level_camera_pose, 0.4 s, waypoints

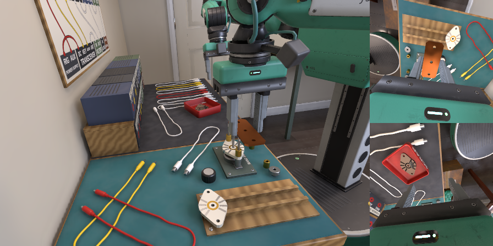R 124 221 818, 5 96 -26, 99 -1 15, 80. L 100 195 352, 0 100 -1, -99 0 -15, 38. Base. Camera 359, -3 46 89, 100 7 0
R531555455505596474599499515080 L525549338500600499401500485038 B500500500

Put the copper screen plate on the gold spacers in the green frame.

L526549363500600498401500485027
